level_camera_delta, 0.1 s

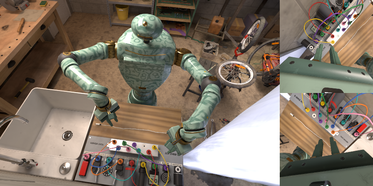R -118 717 292, 22 95 -22, -69 -1 -72, 23. L 159 717 163, -28 95 -12, -36 1 93, 23. Base. Camera 997, 2 83 55, 100 -3 0

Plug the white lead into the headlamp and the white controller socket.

R472491518510490512500 L514491532506508485500 B500500500
